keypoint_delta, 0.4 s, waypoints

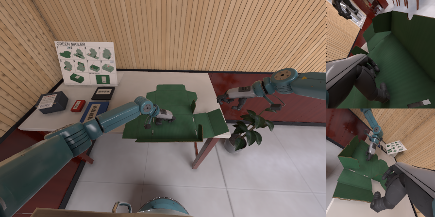R 307 429 388, -8 99 9, -91 -11 41, 26, tips 16 18 107, 16 76 108, 6 43 74. L 12 581 393, -2 99 10, -96 1 -27, 23, tips 15 -20 106, 17 -72 106, 6 -43 72. Base. Head 3 49. Camera 1359, 0 75 66, 100 0 0

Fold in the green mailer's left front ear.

R500501501539505483462495518t499471516i499530516m500500500 L498512498496501497505501500t501501501i500498502m500500500 B500500500 E500500
